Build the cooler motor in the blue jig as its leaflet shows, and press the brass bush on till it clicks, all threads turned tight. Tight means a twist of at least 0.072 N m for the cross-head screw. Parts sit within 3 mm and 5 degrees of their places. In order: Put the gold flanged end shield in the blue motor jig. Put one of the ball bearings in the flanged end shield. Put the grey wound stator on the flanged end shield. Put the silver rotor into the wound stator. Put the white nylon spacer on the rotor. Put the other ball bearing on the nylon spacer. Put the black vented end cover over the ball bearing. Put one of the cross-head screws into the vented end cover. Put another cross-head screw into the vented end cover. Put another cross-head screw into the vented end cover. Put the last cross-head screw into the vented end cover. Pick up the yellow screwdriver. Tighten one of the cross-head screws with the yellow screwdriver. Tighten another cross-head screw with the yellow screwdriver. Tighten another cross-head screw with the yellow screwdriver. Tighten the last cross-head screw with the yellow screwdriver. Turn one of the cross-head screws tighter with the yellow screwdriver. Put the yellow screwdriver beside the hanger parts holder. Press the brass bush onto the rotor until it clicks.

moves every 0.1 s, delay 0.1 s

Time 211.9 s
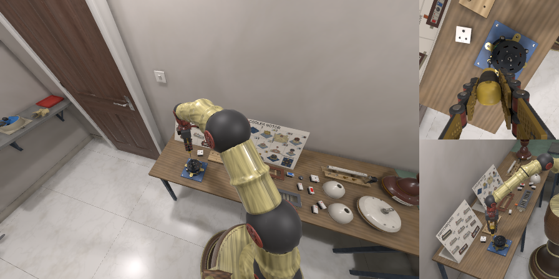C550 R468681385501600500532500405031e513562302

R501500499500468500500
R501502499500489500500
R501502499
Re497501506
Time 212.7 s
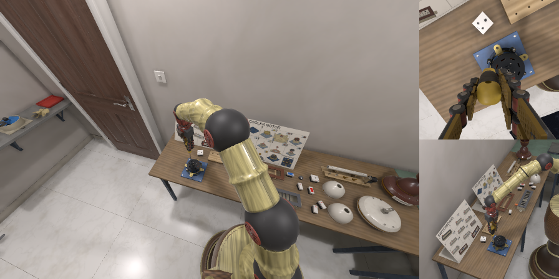C550 R467682385500600500574500433031e512563303

R502501498502558499500
R501501498501558499500
R501501499501558499500
R502501499501559500500
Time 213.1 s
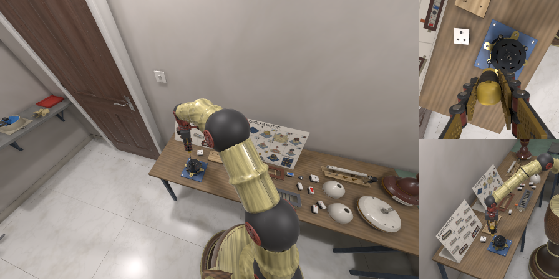C550 R467682385501600500504500400031e512563303

R502501498502559500500
R502501498502559499500
R501501498502559499500
R501501499501559499500
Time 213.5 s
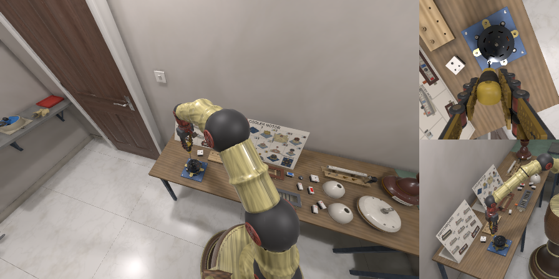C550 R467682385501600499425500433031e512563303

R501501499501559499500
R502501499502559499500
R502501498502558499500
R501501498501558499500
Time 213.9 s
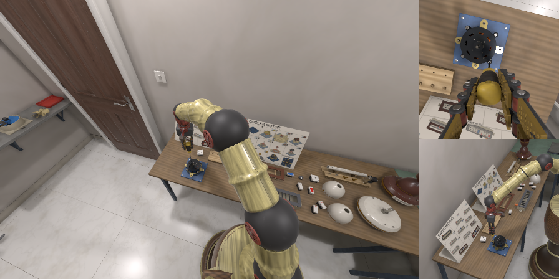C550 R467682385501600499401501515031e512563303

R501501499501559499500
R501501499501559499500
R502501499501559499500
R502501499501559499500
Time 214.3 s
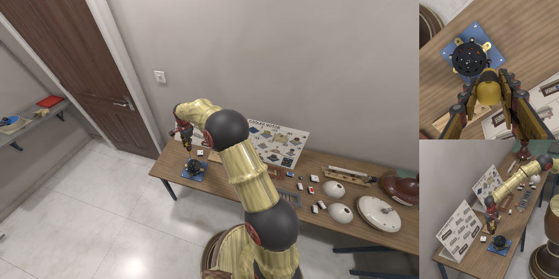C550 R467682385500600499448501586031e512563303

R502501499501559499500
R501501499501558499500
R502501499501558499500
R502500498501554499500
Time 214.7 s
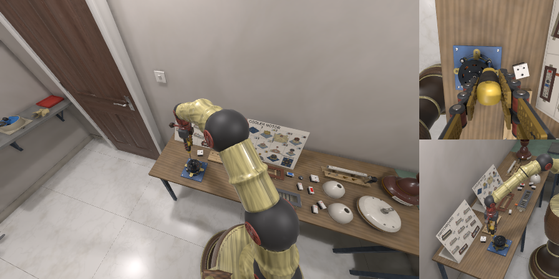C550 R467682385500600499533501594031e512563303

R502498498501531499500
R501496498501502500500
R501495498500474500500
R501496498500453500500
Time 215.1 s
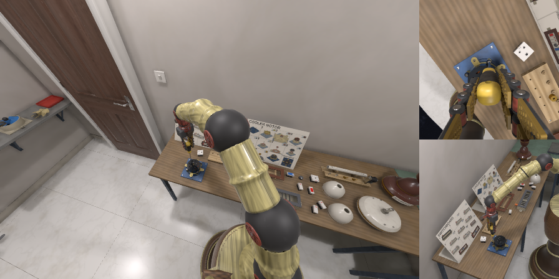C550 R467682385500600499571500571031e512563302

R501498498500444500500
R501498498500443500500
R501498498499444500500
R501498498499444500500
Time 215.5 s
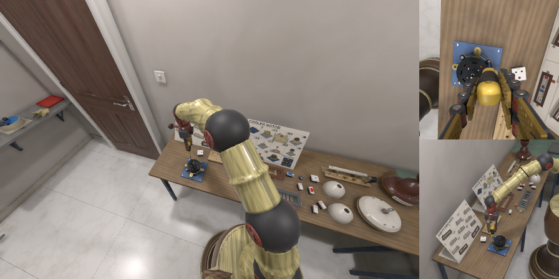C550 R467681385501600500500500600031e512563302

R502498498499443501500
R502498498500443501500
R502498498500443500500
R502497499500443500500
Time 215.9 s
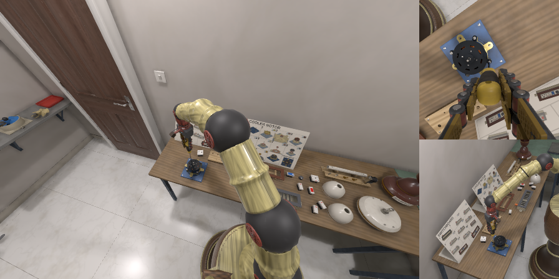C550 R467681384500600499432501573031e513562302

R502498499500443500500
R502498499500443500500
R501498499500443499500
R502498499500443499500
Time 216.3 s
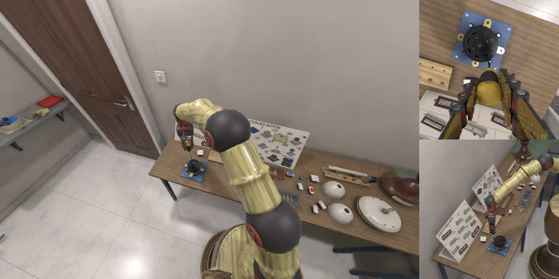C550 R467681384500600500401500484031e513562302

R502498499500443500500
R502498500500444500500
R501498500500444499500
R501498499500443499500
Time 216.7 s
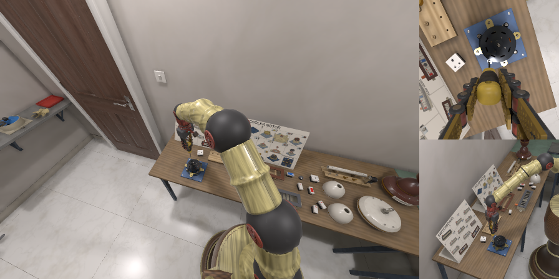C550 R468681385500600500448500415031e513562302

R501498499500443500500
R501498499500443500500
R501498500500443500500
R501498500500447500500
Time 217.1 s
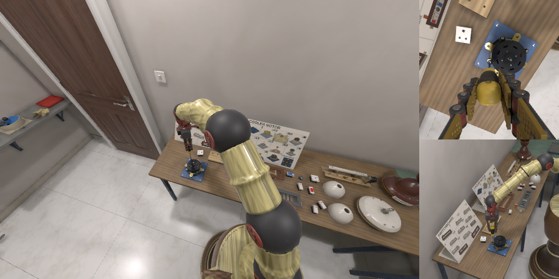C550 R468681385501600500531500405031e513562302

R501500499500467500500
R501502499
R501502499
hold
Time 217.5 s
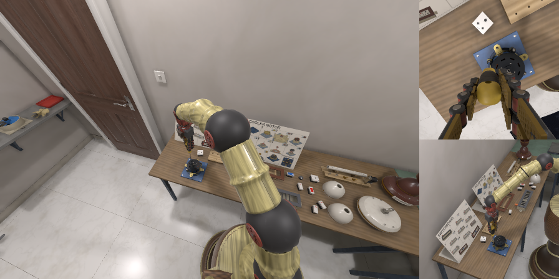C550 R467682385500600500574500432031e512563302

R502501499501500500500
hold
hold
R501501499501523499500
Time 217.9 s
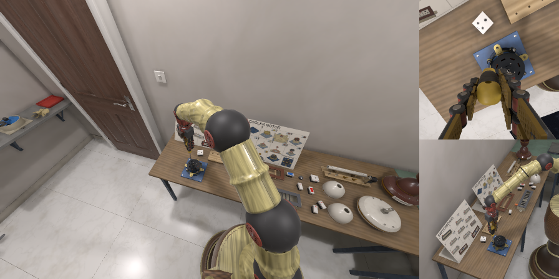C550 R467682385500600500574500433031e512563303

R501501499501545499500
R502501499501553499500
R502501498502554499500
R502501498502554499500
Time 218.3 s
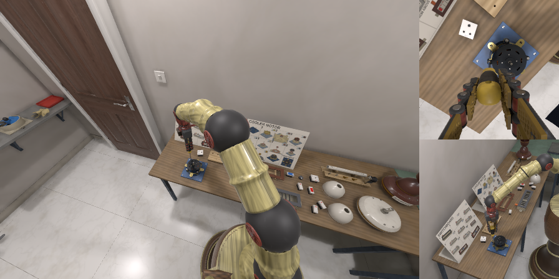C550 R467682385500600500539499408031e512563303

R502501498502553499500
R502501499501554499500
R502501499501554499500
R502501498501554499500
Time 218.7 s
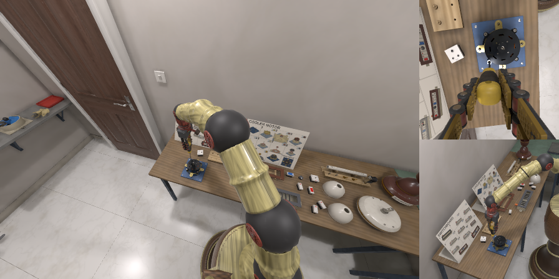C550 R467682385501600500452500412031e512563303

R502501498502555499500
R501501498502555499500
R501501499501552499500
R501501499501538499500
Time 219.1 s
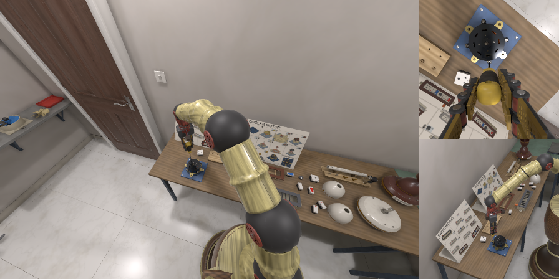C550 R467682385500600499404500473031e512563303

R502501499501523499500
R502501498501513499500
R502501498501508499500
R502501498501505499500
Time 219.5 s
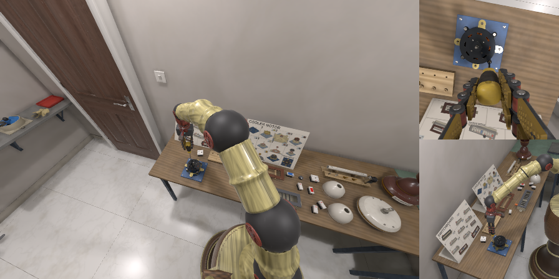C550 R467682385501600499401501510031e512563303

hold
hold
R502498498501499499500
R502493498501496499500
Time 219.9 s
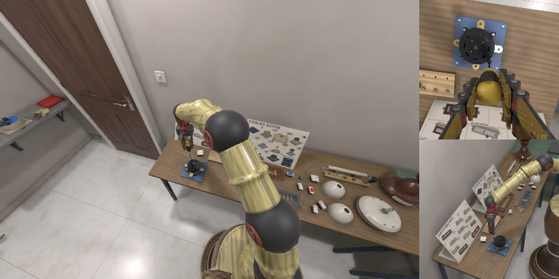C550 R467682385501600499401501512031e512563303

R502480499501496499500
R502468499501497499500
R501473497500491500500
R502485496499481500500
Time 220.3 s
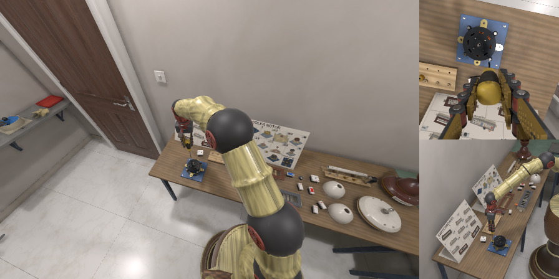C550 R467674384501600500400501506031e513560300

R504490495499467500500
R506489491500456500500
R508489487500449501500
R509490484499446500500
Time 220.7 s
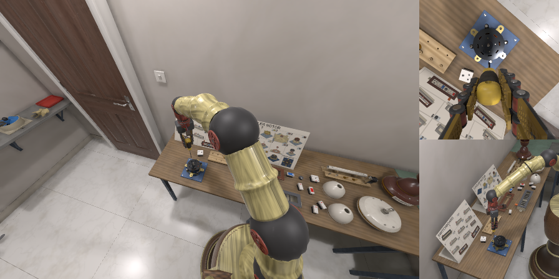C550 R469669381501600500412501453031e515557296

R510493484499446500500
R509495485499446500500
R509496485499445500500
R509497484500445500500
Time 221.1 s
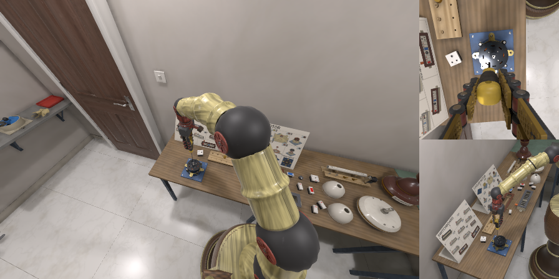C550 R472667376501600500476500403031e518553292

R509498483500446500500
R509499483499446500500
R509500484499445500500
R508501484499445500500
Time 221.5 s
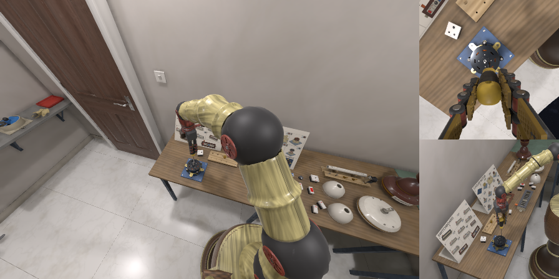C550 R476668369501600500555500417031e521549287

R508503484499446500500
R508504485499446500500
R507506486499448501500
R505508489500454501500
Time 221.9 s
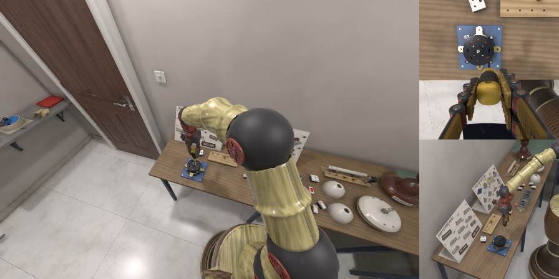C550 R479670363501600500599499484031e523547283

R503509493500466500500
R502508497500479500500
R501511498500490500500
R501514498
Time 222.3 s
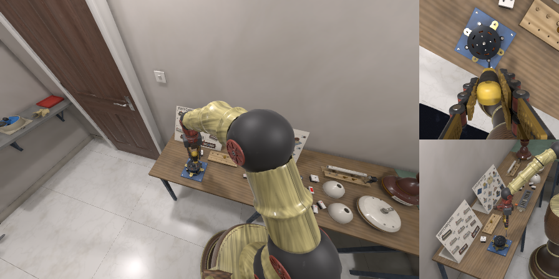C550 R480675361501600500596499528031e523547283

R501509499
R501502499
hold
hold
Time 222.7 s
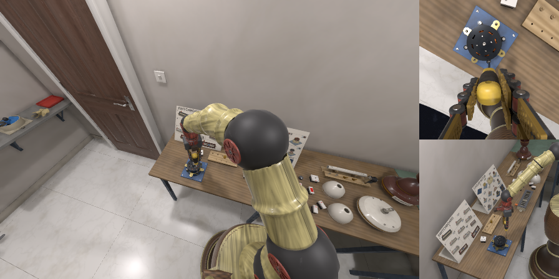C550 R480679360501600500596499529031e522549284

R501498499
hold
R501499499
R501501498
R501504498
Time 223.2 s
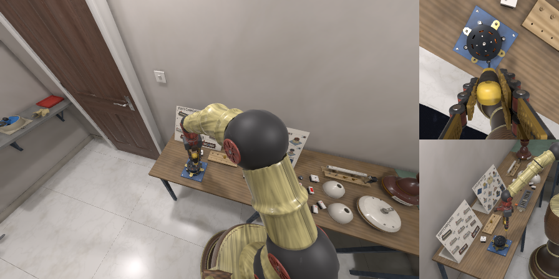C550 R479679361501600500596499529031e522549284

R501504499
R501503499
R501501499
hold
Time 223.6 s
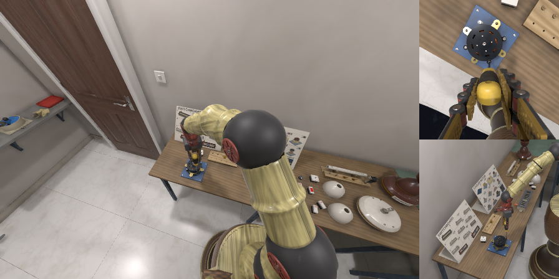C550 R479681361500600500596500529031e521550285

hold
R501501499500523500500
R502501499500546500500
R502501499500554500500
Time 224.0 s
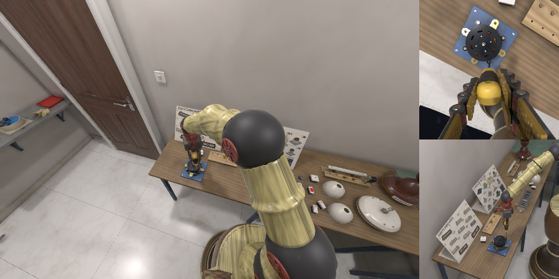C550 R479681361501600500599499516031e521550286

R502502499501555500500
R502502498501556500500
R502501498500556500500
R502501499500556500500
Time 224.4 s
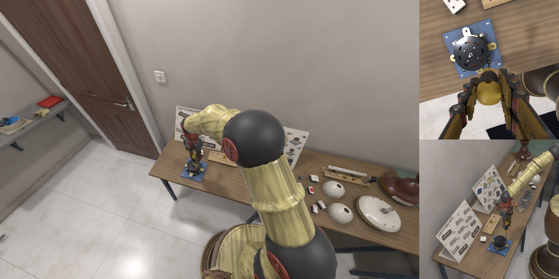C550 R480681361500600499579499438031e521550286

R501501499500555500500
R501501498500555500500
R502501498501556500500
R502501498501556500500
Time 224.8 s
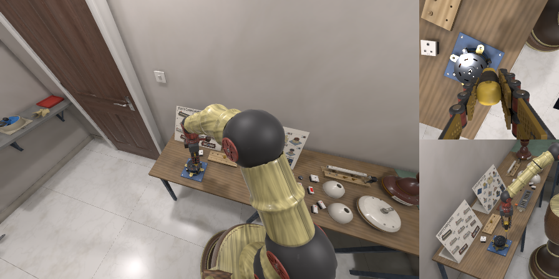C550 R480681361500600499507499400031e521550286

R502501498501555500500
R502501498501555500500
R501501498501556500500
R501501498501556500500
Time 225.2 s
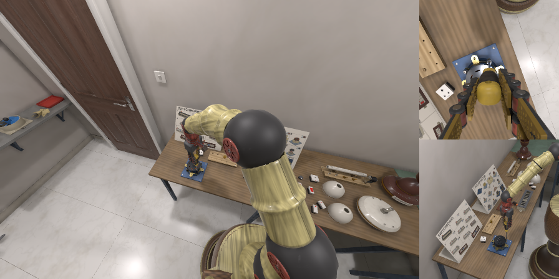C550 R480681361500600499431499428031e521550286

R501501498501555500500
R501501498501555500500
R501501498501555500500
R501501498501555500500
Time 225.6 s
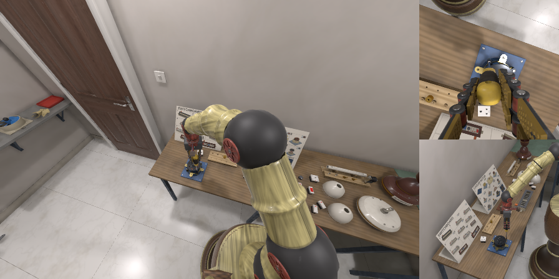C550 R480681360500600499400500503031e521550286

R501501499501556500500
R501501499501556500500
R501501499501555499500
R500501499501555499500
